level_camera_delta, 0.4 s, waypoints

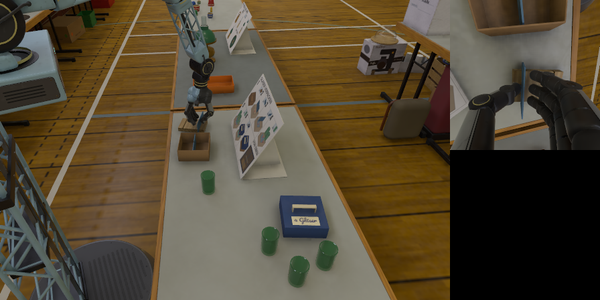R -137 826 1299, -11 99 1, -98 -11 16, 14, tips 0 -20 176, 30 17 178, 0 18 178, -30 16 179. Base. Camera 893, -1 62 79, 100 1 0

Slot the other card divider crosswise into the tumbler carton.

R500507500500500500486t500508500i500492500m500492500r500490500 B500500500
